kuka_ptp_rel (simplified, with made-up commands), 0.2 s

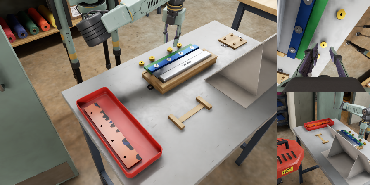R joints 20 110 -68 113 -62 101 -29, 524 264 63, 0 0 -100, -79 -62 0, 36. Torso joints 567. Base. Camera 1213 -238 603, -62 30 -73, 45 89 -1

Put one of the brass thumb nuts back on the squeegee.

PTP_REL {A1 0.36, A2 -0.84, A3 -0.92, A4 1.10, A5 -0.99, A6 -0.84, A7 0.10}
